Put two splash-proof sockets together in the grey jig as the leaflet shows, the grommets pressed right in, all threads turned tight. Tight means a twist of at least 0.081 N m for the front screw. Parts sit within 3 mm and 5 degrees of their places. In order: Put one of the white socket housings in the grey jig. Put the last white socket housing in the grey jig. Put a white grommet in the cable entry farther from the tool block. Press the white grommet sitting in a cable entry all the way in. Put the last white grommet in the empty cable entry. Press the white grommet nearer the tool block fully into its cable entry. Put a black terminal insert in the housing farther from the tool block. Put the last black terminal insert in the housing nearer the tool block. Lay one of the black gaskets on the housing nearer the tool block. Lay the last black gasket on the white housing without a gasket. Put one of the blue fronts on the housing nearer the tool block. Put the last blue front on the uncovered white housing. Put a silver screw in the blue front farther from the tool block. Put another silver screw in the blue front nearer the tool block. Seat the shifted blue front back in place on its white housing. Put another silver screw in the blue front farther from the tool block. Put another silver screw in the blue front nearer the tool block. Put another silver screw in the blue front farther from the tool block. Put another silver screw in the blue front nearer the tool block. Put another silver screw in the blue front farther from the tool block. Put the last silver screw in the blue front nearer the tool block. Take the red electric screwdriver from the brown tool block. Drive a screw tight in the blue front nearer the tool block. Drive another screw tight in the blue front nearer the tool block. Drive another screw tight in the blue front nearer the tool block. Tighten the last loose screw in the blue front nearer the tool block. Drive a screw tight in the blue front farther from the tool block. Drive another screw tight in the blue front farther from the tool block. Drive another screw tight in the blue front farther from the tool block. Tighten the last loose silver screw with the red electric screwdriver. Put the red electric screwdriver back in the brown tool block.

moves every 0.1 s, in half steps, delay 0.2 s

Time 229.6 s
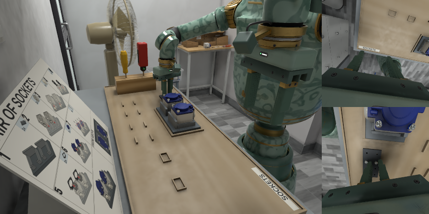C526 R504589457500600500420500440017e514536528 L547548338500600500469500595062e611506309

R500522500
hold
hold
R500498500500500500483
hold
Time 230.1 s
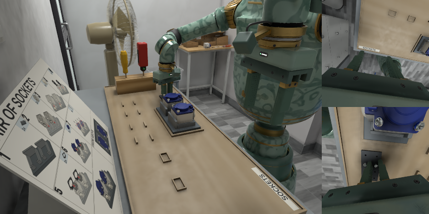C526 R504593456500600500420500440017e515539527 L547548338500600500469500595062e611506309

hold
hold
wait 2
R502476500
R502450500
R504426497
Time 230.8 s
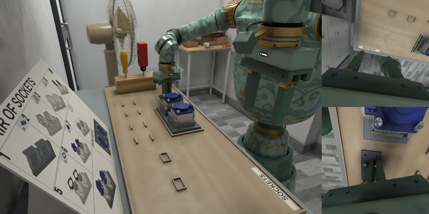C526 R504592456500600500420500440007e514538527 L547548338500600500469500595062e611507309

R506414489
R513412469
R521424445
R527454424
R532482409
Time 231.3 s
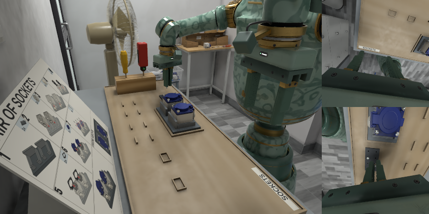C526 R506572452500600500420500440007e509527521 L547548338500600500469500595062e611506309

R535496402e489492402
R535498402e495490403
R535500400e502496400
R535500400e511500401
R536502404e516488406
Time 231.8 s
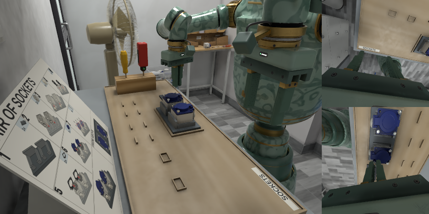C526 R514568427500600501420501440007e507524495 L547548338500600500469500595062e611507309

R532504409
R525510424
R519516446
R511526470
R504532489
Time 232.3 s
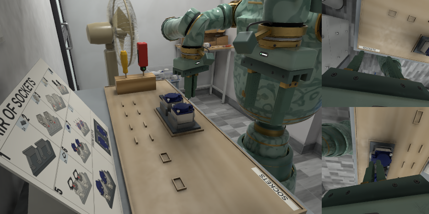C526 R522570404500600501420500440007e512523474 L547548338500600500469500595062e611506309

R502522498
R500508502
hold
R500500500
R500500500
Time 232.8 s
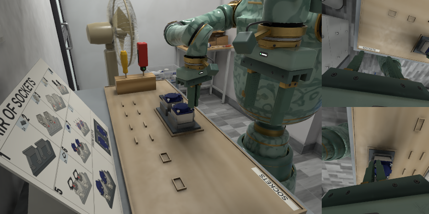C526 R523575402500600500420500440007e513526473 L547548338500600500469500595062e611506309

R500502500
R500504502
R500508502
R500510500
R500510500
R500508500
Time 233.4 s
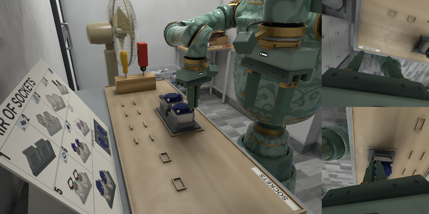C526 R522576402500600500420500440007e513527473 L547548338500600500469500595062e611506309

R500504502
hold
hold
R500498502500500500510
hold
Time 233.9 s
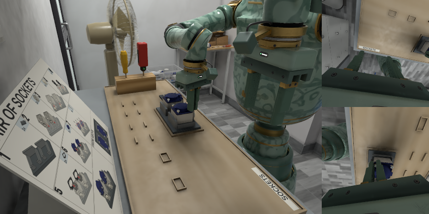C526 R522578402500600500420500440007e513528473 L547548338500600500469500595062e611506309

hold
hold
R502498500
R502486500
R499472506
R493468540
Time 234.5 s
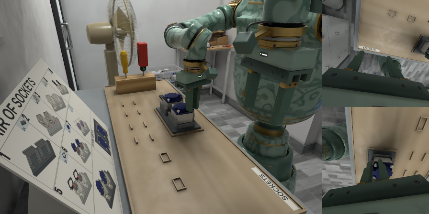C526 R522577402500600500420500440017e513527473 L547548338500600500469500595062e611507309

R484476580
R478488605
R478496614
R478500614
R478500614
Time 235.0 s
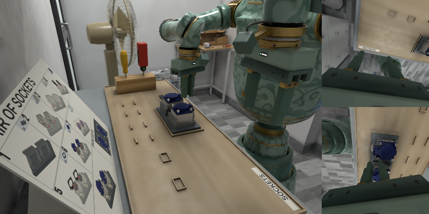C526 R518571422500600499420499440017e507525492 L547548338500600500469500595062e611507309

R478500614
R478504614
R480516603
R483530588
R488552559
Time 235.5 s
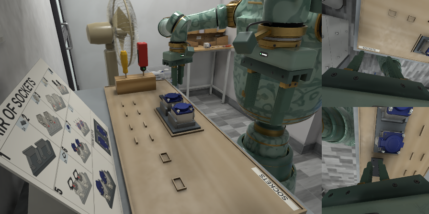C526 R513573451500600499420499440017e509525522 L547548338500600500469500595062e611507309

R493566530
R498564511
R500552502
R500530500
hold
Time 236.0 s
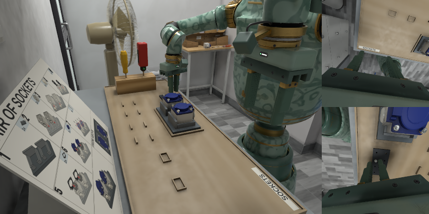C526 R511588459501600500420500440017e513532531 L547548338500600500469500595062e611507309

R500500502
hold
R502502500
R502512500
R502524500
R500520500
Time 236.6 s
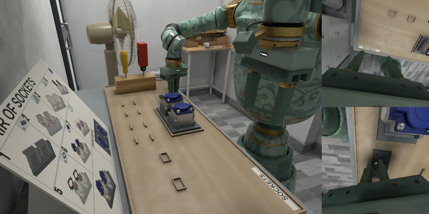C526 R511590459500600500420500440017e514533531 L547548338500600500469500595062e611506309

hold
hold
R502498500500500502483
hold
hold
